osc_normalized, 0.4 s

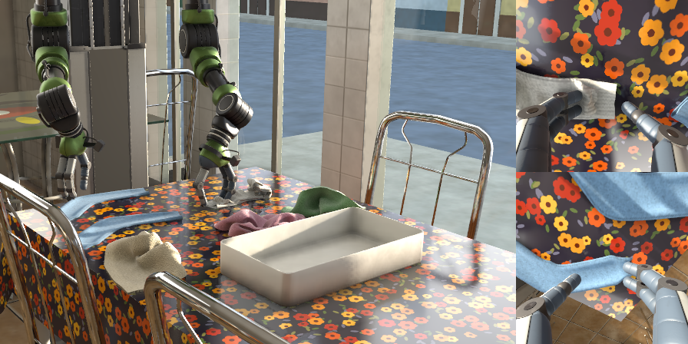R 292 -251 850, 2 0 -100, 67 -75 2, 59, tips 0 -39 145, 12 38 147, -12 38 147. L 407 84 802, 0 1 -100, 18 -98 -1, 56, tips 0 37 145, 12 -36 147, -12 -36 147. Base. Camera 2038 -905 1391, -79 55 -26, 56 83 2

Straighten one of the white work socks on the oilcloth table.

[0.000, 0.000, 0.000, 0.000, 0.000, 0.000, 0.06, 0.000, 0.000, 0.000, 0.000, 0.000, 0.000, 0.000, 0.000, 0.000, -0.001, 0.000, -0.007, 0.000, 0.000, 0.000, 0.11, 0.000, 0.000, 0.000, 0.000, 0.000, 0.000, 0.000, 0.000, 0.000, 0.000, 0.000, 0.000]
